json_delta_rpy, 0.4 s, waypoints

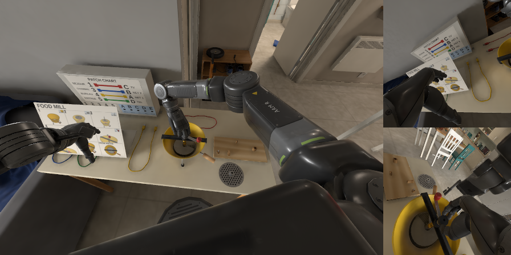R 432 -80 904, 0 0 -100, -97 -26 0, 20, tips 15 28 124, 25 65 126, 6 62 125, -10 40 63, -21 39 57. L 386 254 1028, 0 0 -100, -100 0 0, 96, tips 15 12 123, 21 -106 124, 4 -106 125, -13 -107 122, -28 -104 102. Base. Head -16 54. Camera 63 -18 1467, 56 -16 -81, -27 -96 0

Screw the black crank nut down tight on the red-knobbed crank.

{"right": {"position": {"x": -0.8, "y": -0.4, "z": -6.5}, "rotation": {"roll": -0.2, "pitch": 0.1, "yaw": -16.3}, "grip": 0.06, "thumb": {"thumb_x": 2.0, "thumb_y": 19.6, "thumb_z": -5.7}, "index": {"index_x": -2.6, "index_y": -12.3, "index_z": -3.5}, "middle": {"middle_x": -0.1, "middle_y": -7.3, "middle_z": -3.1}, "ring": {"ring_x": 0.1, "ring_y": 0.0, "ring_z": -4.5}, "little": {"little_x": 0.3, "little_y": 0.5, "little_z": -3.1}}, "left": {"position": {"x": 0.0, "y": 0.2, "z": -0.1}, "rotation": {"roll": 0.2, "pitch": 0.0, "yaw": -0.1}}}
